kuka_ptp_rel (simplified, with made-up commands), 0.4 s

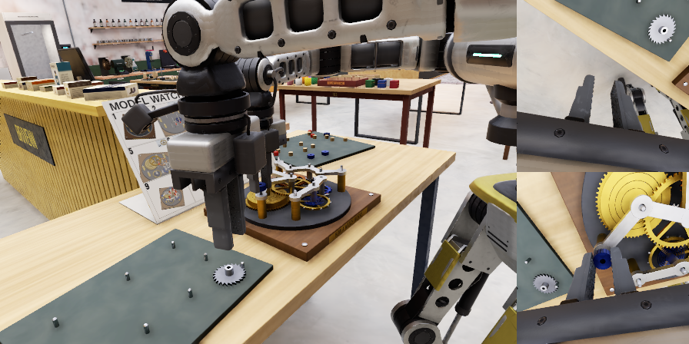R joints 91 9 -92 68 -89 88 -71, 513 -14 104, 0 0 -100, -77 -64 0, 20. L joints 109 37 -112 70 -72 86 5, 548 265 167, 0 0 -100, -40 -92 0, 22. Torso joints 423. Base. Camera 506 600 363, 1 -93 -36, -100 1 -7

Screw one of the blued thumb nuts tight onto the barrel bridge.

R: PTP_REL {A1 -0.19, A2 0.05, A3 -0.12, A4 0.07, A5 -0.13, A6 -0.21, A7 0.03}
R: GRIP(0.3)
